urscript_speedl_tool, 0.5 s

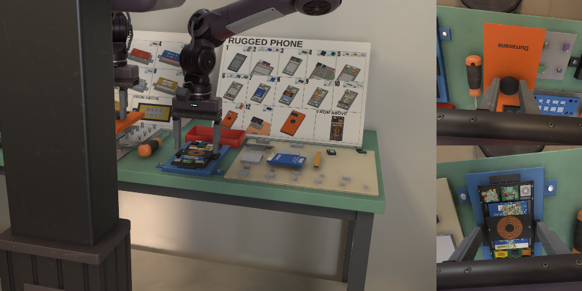R -42 392 1175, 0 100 0, -97 0 25, 84. L -246 331 1231, 0 100 0, -97 0 24, 28. Base. Camera 1283, 1 31 95, 100 -2 0

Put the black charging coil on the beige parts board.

speedl(in_tool([0.000, -0.001, 0.014, 0.00, 0.00, 0.00]), a=5) # right
rq_move(152) # right
speedl(in_tool([0.000, 0.000, 0.000, 0.00, 0.00, 0.00]), a=5) # left
rq_move(255) # left
set_base([0.000, 0.000, 0.000])
